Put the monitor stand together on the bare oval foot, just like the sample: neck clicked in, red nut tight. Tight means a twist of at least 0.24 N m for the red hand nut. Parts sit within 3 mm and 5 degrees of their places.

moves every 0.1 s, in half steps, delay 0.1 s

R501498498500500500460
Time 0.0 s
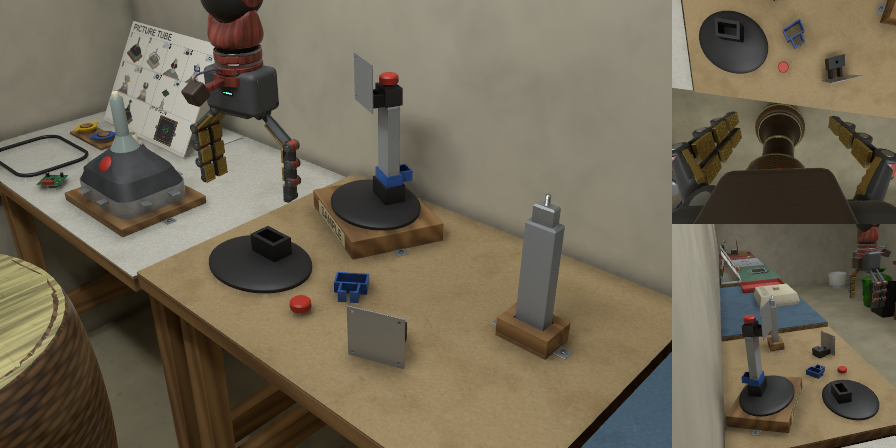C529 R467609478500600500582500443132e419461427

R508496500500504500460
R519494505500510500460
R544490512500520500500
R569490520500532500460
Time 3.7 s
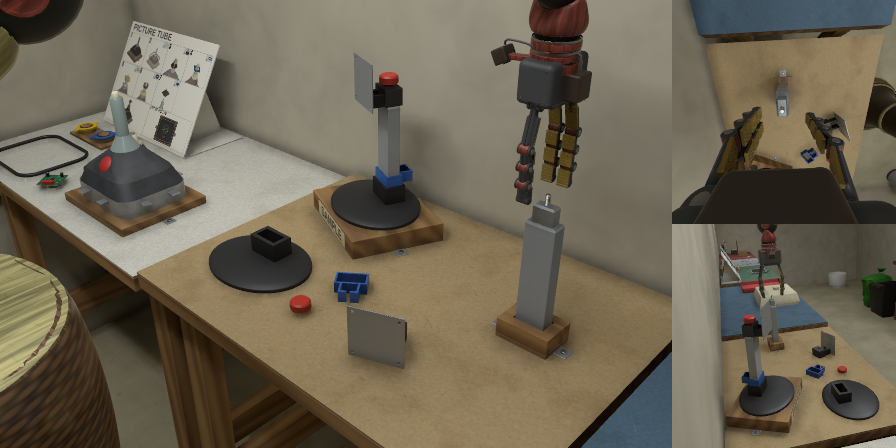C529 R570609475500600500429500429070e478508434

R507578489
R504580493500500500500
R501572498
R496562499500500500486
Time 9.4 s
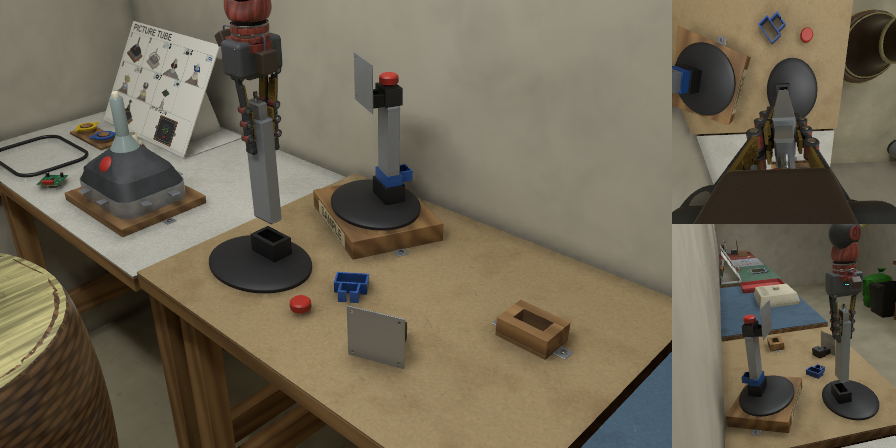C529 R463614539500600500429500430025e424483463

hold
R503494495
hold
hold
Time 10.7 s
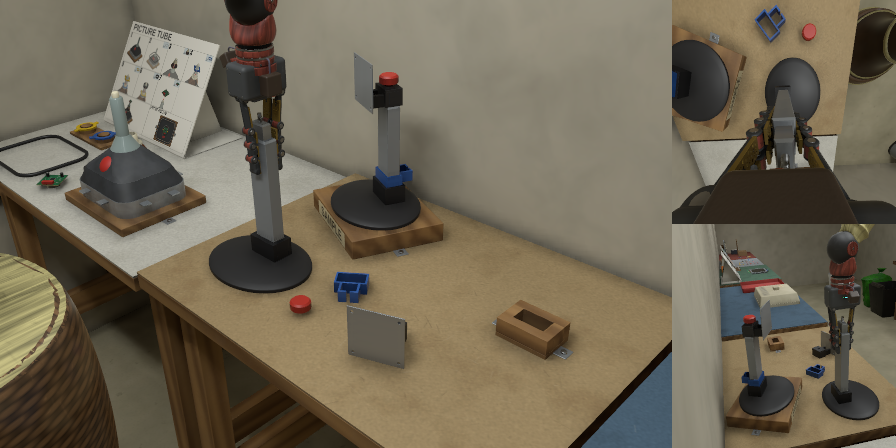C529 R464625538499600499429499430025e426490467

R499536498
R501528498
R501518496
R499512496
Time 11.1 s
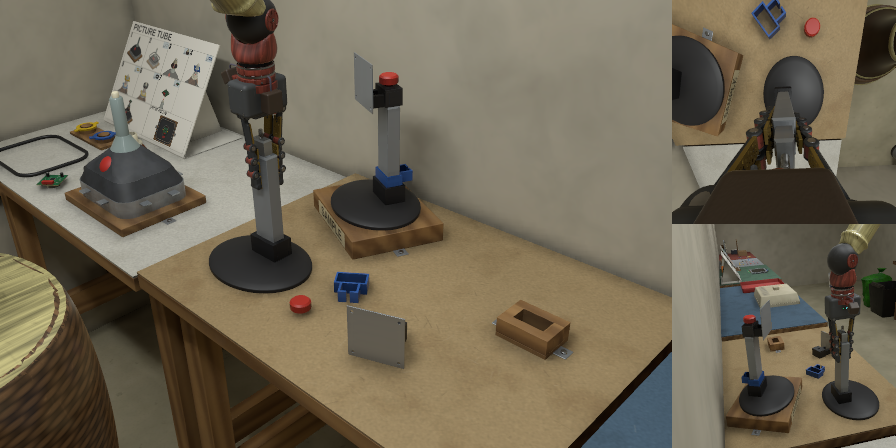C529 R464632539499600499429499429025e427493469

R499510496
hold
hold
R499502496
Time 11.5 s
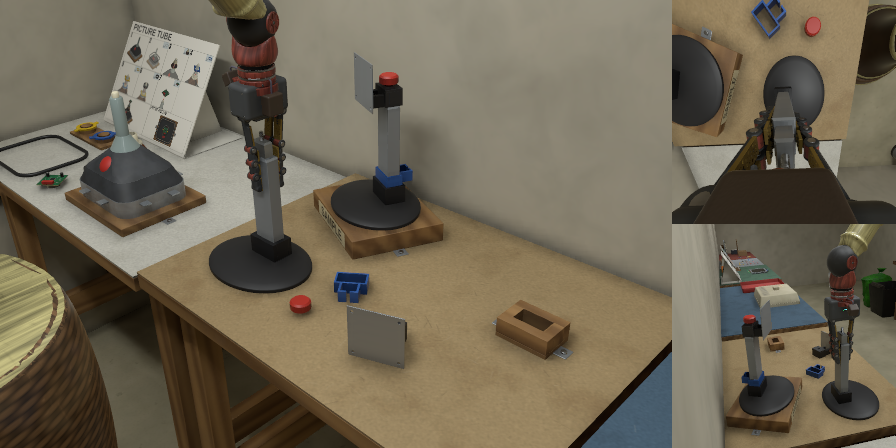C529 R464632539499600499429499429025e428494469

R501494498
R501492498
hold
hold
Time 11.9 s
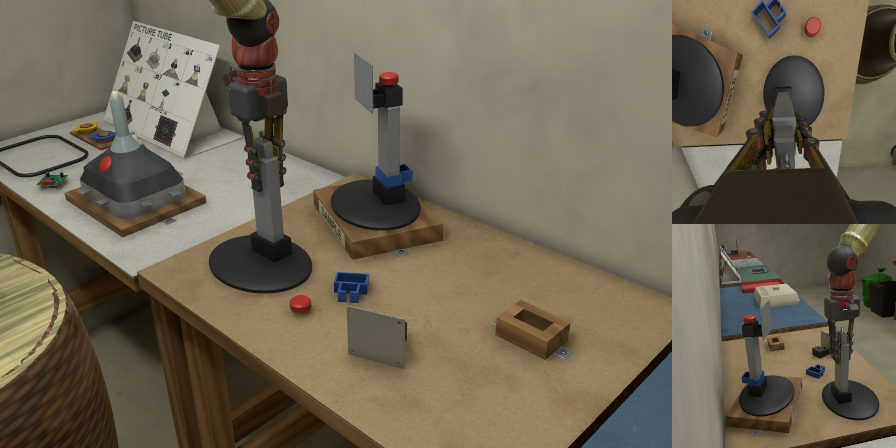C529 R464632539499600499429499429025e427493469

R501492498500500500514
R501492498500500500509
hold
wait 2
R499498496
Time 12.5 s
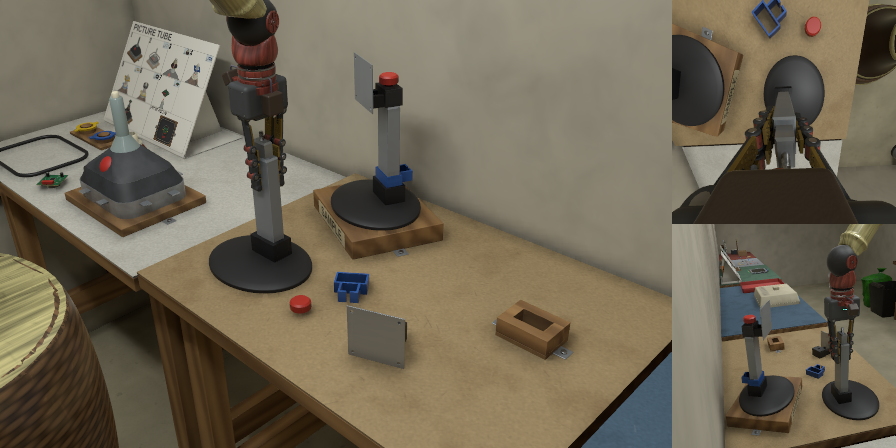C529 R464631539499600499429499429033e427493469

hold
hold
hold
hold
R509496488500500500540
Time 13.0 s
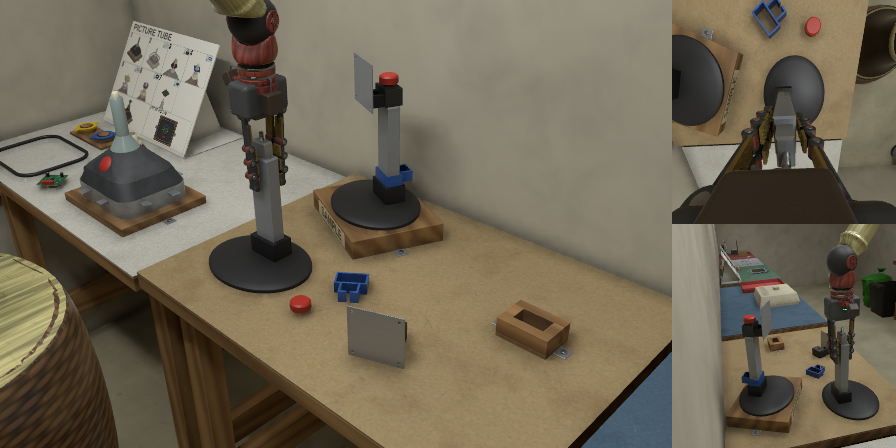C529 R464632539499600499429499429034e427493469

R520496478500500500540
R540496459500500500540
R557498441501498498540
R572502424500490492540
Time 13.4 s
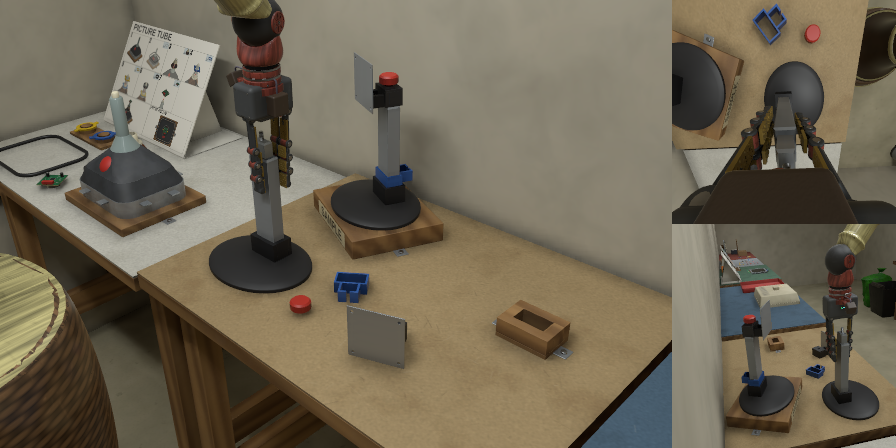C529 R469632534499600499429499429040e431492465

R576510417496480482540
R570524421492464469536
R560542431488454460500
R543562447483448456500
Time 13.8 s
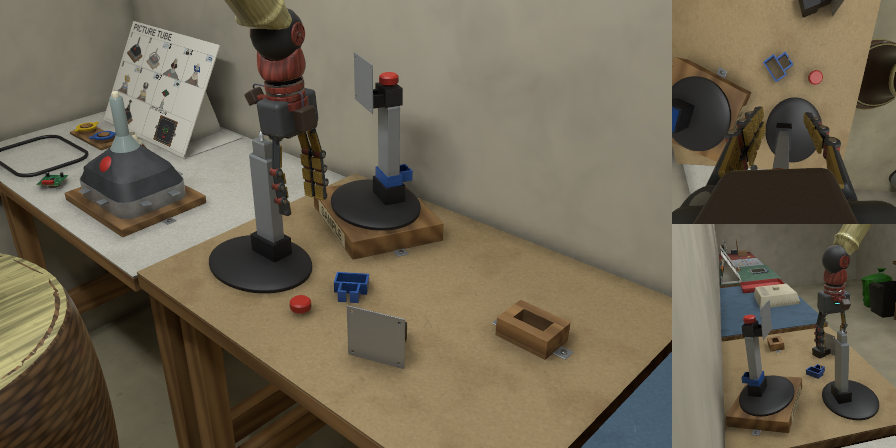C529 R483636518514599497443505418073e433490461

R531574463480450458500
R521576475479456463500
R515568481481464468500
R509548488486474476500
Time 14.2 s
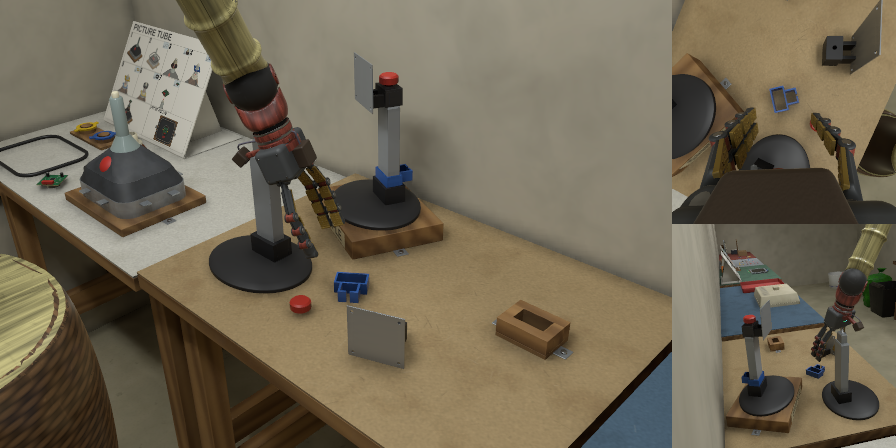C529 R490650511540591492473504404087e431502466

R504530491492482483500
R503512497496490491500
hold
hold
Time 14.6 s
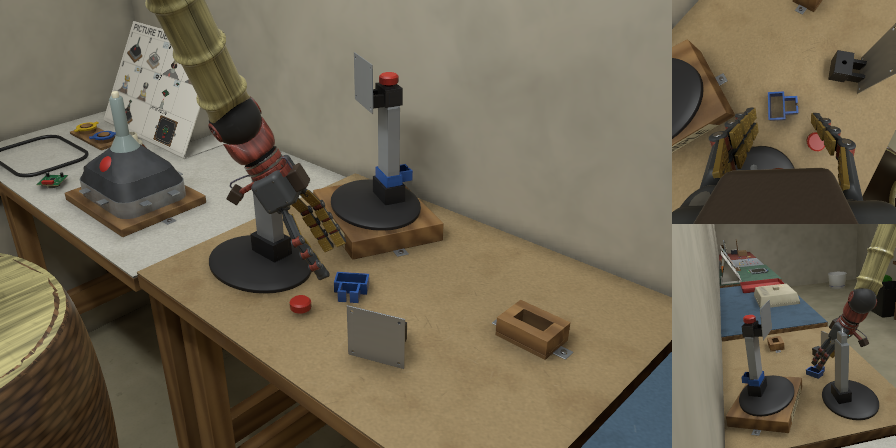C529 R491656509550587492484500401087e429507467

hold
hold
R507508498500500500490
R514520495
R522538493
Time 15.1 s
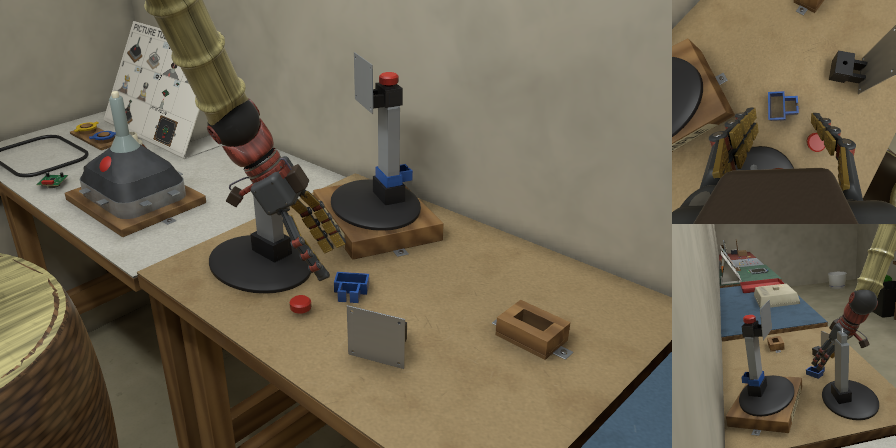C529 R492657509550586492484500401087e430509468

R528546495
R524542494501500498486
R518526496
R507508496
